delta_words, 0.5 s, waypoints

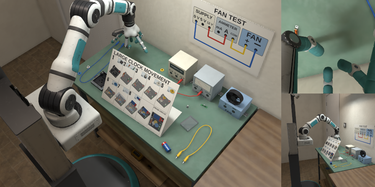R -123 1121 1270, 1 100 0, 45 0 89, 34, tips 0 -25 133, 113 -36 129, 15 20 133, -15 20 133, -113 -36 129. Base. Camera 2051, -5 78 62, 100 6 0

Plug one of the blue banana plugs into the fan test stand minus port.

R left 94 down 55 away 107 ccw 5 close 1t500500500i500500501m500500500r500500500l500500500 B500500500
